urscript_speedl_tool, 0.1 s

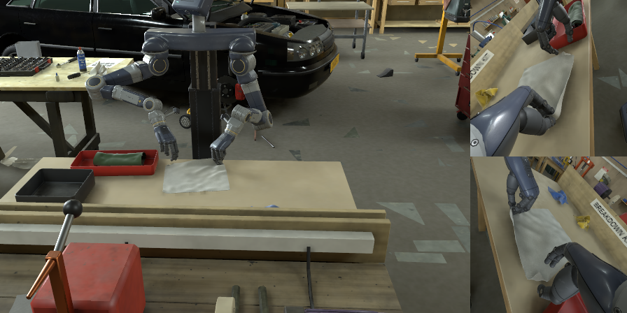R -298 872 1872, 0 100 0, 56 0 -83, 44, tips 15 18 124, 23 76 125, 6 77 125, -10 41 66, -21 39 60. L -81 899 1857, 0 100 0, 82 0 57, 0, tips 15 -40 124, 24 -49 125, 6 -47 125, -10 -43 56, -22 -42 51. Base. Camera 1744, 0 43 90, 100 1 0

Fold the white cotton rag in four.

speedl(in_tool([0.007, 0.002, 0.053, 0.00, 0.00, 0.00]), a=5) # right
rq_move(138) # right
set_thumb([0.000, 0.000, 0.000]) # right
set_index([0.000, 0.000, 0.000]) # right
set_middle([0.000, 0.000, 0.000]) # right
set_ring([0.000, 0.000, 0.000]) # right
set_little([0.000, 0.000, 0.000]) # right
speedl(in_tool([0.000, 0.000, 0.000, 0.00, 0.00, 0.00]), a=5) # left
rq_move(255) # left
set_thumb([0.000, 0.000, 0.000]) # left
set_index([0.000, 0.000, 0.000]) # left
set_middle([0.000, 0.000, 0.000]) # left
set_ring([0.000, 0.000, 0.000]) # left
set_little([0.000, 0.000, 0.000]) # left
set_base([0.000, 0.000, 0.00])
